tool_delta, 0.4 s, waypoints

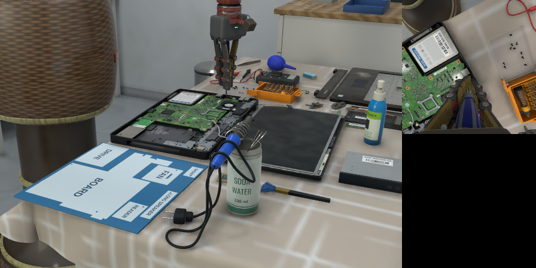R 73 394 1312, 0 100 0, 76 0 65, 11. Base. Camera 457, 0 39 92, 100 -1 0

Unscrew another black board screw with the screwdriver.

R499501498500500565491 B500500500
